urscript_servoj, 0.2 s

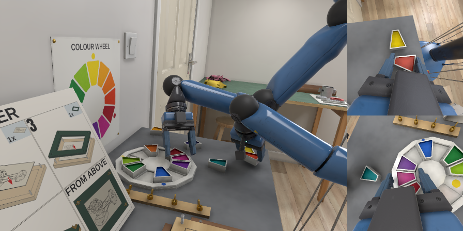R joints -2 29 74 39 -108 -92, 572 -66 849, -16 59 -79, 97 26 0, 70. L joints -33 9 103 40 -109 -79, 339 -112 841, -36 -50 -79, -80 59 0, 55. Torso joints 624. Base. Camera 606 625 1182, -1 -95 -30, -100 -2 7
servoj([-0.0314, 0.5109, 1.2905, 0.6842, -1.8933, -1.6036]) # right
rq_move(65) # right
servoj([-0.5712, 0.1582, 1.7898, 0.7028, -1.9008, -1.3839]) # left
rq_move(105) # left
set_torso([0.624])
set_base([0.000, 0.000, 0.0000])

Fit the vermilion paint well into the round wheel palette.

servoj([0.0052, 0.5251, 1.3245, 0.6956, -1.9321, -1.5718]) # right
servoj([-0.5589, 0.1769, 1.8367, 0.7102, -1.9292, -1.2973]) # left
rq_move(135) # left
set_base([0.000, 0.000, 0.0001])
